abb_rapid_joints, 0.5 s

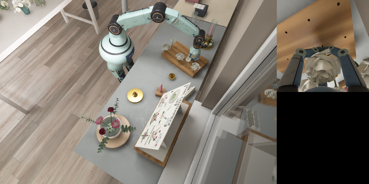R joints -14 54 63 -2 57 86, 617 158 79, 0 0 -100, 33 -94 0, 3, tips 0 -10 143, 8 3 143, -8 4 143. Torso joints 303. Base. Camera 760 -884 1236, -30 40 -87, 87 49 -7
MoveAbsJ [-14.1,54.2,63.2,-1.9,57.3,85.9], vmax, fine, tool0;
g_MoveTo 2.5;
Set_thumb [0.0,-10.2,143.2];
Set_index [7.7,3.4,142.7];
Set_middle [-8.3,4.0,143.0];
Set_torso [303.4];
Set_base [0.0,0.0,0.0];

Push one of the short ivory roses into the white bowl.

MoveAbsJ [-14.2,51.9,63.2,-1.8,59.5,85.8], vmax, fine, tool0;
g_MoveTo 0.0;
Set_thumb [0.0,-6.6,142.0];
Set_index [3.1,1.2,140.7];
Set_middle [-3.0,1.1,140.7];
